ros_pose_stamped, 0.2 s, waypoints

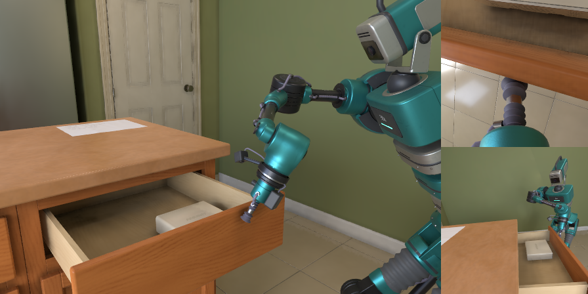R 460 182 828, 48 8 -88, -35 -90 -27, 40. Camera 455 845 1156, 9 -97 -25, -100 -9 0
pose: {position: {x: 0.4601, y: 0.1819, z: 0.8280}, orientation: {x: -0.946, y: 0.210, z: -0.231, w: 0.092}}
gripper: {position: 0.0400}

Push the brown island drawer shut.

pose: {position: {x: 0.4766, y: 0.1653, z: 0.8280}, orientation: {x: -0.942, y: 0.213, z: -0.249, w: 0.078}}
